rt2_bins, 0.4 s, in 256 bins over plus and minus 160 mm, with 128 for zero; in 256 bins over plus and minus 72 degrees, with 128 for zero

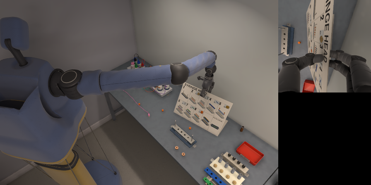R 579 -988 241, -1 1 -100, 87 -49 -1, 3, tips 0 -14 158, 15 12 159, -15 12 160. Base. Camera -585 -845 1402, 67 24 -70, 23 -97 -10

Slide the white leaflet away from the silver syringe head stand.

0 128 111 128 128 128 115 255 128 128 128 128 128 128 128 128 128 128 128 128
